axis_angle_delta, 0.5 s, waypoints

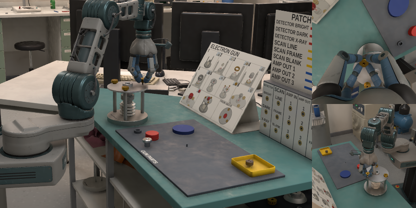R 474 408 164, 0 0 -100, -90 -43 0, 20, tips 0 -19 156, 19 0 156, 0 19 156, -19 0 156. Base. Camera 217 -1446 625, 16 94 -29, 99 -16 2

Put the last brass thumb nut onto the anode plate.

position: -0.1 -0.1 -0.4; rotation: -0.89 0.45 -0.03 0.1; gripper: 0.4; thumb: 0.0 0.9 -0.4; index: -1.6 -0.2 -0.8; middle: 0.0 -1.5 -0.8; ring: 1.5 -0.2 -0.7
base: 0.0 0.0 0.0
